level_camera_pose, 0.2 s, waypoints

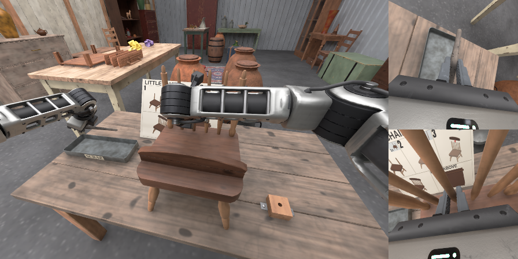R 0 265 410, 16 64 75, 98 0 -21, 15. L -477 372 496, -54 77 34, 15 -30 94, 14. Base. Head 5 38. Camera 1111, 0 62 79, 100 0 0
R500566353516564575598500479015 L381593374446577534515470594014 B500500500 E500500

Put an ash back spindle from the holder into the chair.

R500566352516564575598500479000 L381593374446577534515470594000
